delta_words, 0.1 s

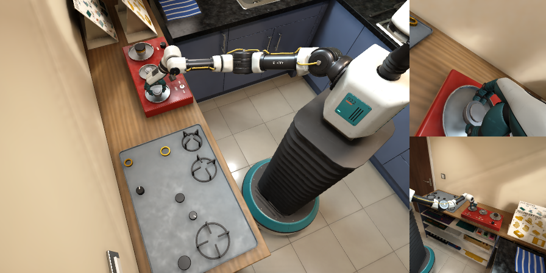R -244 974 805, 0 100 0, -98 0 -21, 41, tips 15 18 124, 24 74 125, 6 74 125, -10 43 56, -22 42 51. Base. Camera 1975, 0 87 49, 100 0 0

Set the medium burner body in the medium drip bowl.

R right 0 close 15t500518497i499491498m500491497r500499500l500500500 B500500500
